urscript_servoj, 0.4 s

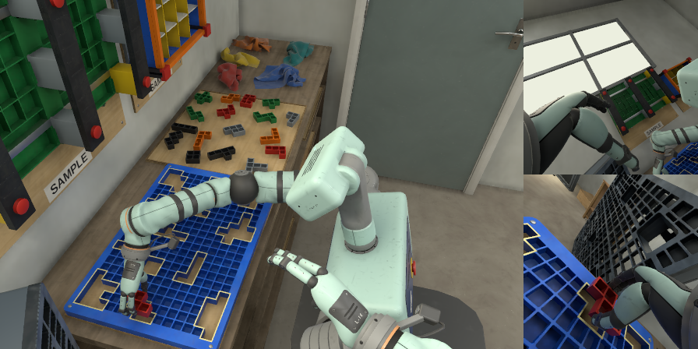R joints 102 15 -54 56 116 -83 -9, 584 150 77, 0 0 -100, 0 100 0, 45, tips 13 10 105, 17 68 105, 3 68 105. L joints 156 132 -36 130 156 -93 81, 198 267 473, 65 -49 -58, -63 7 -77, 81, tips 13 10 103, 18 -89 104, 3 -90 105. Torso joints 120. Base. Camera 162 608 954, 20 -73 -65, -96 -27 2
servoj([1.7735, 0.2612, -0.9486, 0.9704, 2.0310, -1.4454, -0.1617]) # right
rq_move(112) # right
set_thumb([0.013, 0.010, 0.105]) # right
set_index([0.017, 0.068, 0.105]) # right
set_middle([0.003, 0.068, 0.105]) # right
servoj([2.7278, 2.3062, -0.6200, 2.2679, 2.7197, -1.6242, 1.4073]) # left
rq_move(0) # left
set_thumb([0.013, 0.010, 0.103]) # left
set_index([0.018, -0.089, 0.104]) # left
set_middle([0.003, -0.090, 0.105]) # left
set_torso([0.120])
set_base([0.000, 0.000, 0.0000])

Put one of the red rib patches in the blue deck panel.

servoj([1.7737, 0.2601, -0.9486, 0.9684, 2.0308, -1.4452, -0.1629]) # right
rq_move(158) # right
set_thumb([0.013, 0.027, 0.102]) # right
set_index([0.018, 0.057, 0.103]) # right
set_middle([0.004, 0.062, 0.104]) # right
servoj([2.7291, 2.3080, -0.6223, 2.2683, 2.7196, -1.6234, 1.4053]) # left
set_base([0.003, 0.010, -0.0017])
